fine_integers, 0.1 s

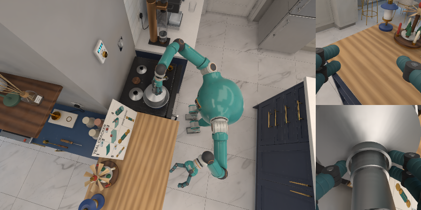R 518 -59 1120, 19 15 -97, -45 89 5, 51, tips 0 -35 145, 12 33 147, -12 33 146. L 400 559 1159, 81 49 -32, 52 -85 -1, 74, tips 0 46 146, 12 -45 146, -12 -45 147. Base. Camera 482 417 2135, 2 -33 -95, -100 2 -3
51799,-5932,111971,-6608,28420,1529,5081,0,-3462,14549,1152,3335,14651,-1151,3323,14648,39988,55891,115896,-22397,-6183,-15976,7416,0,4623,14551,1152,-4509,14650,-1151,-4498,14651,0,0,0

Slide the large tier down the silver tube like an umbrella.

51812,-5971,111608,-6542,28109,1650,3584,0,-2377,14348,1151,2488,14552,-1151,2483,14552,40000,55891,115920,-22397,-6184,-15976,7430,0,4600,14509,1151,-4581,14620,-1151,-4534,14652,0,1,0
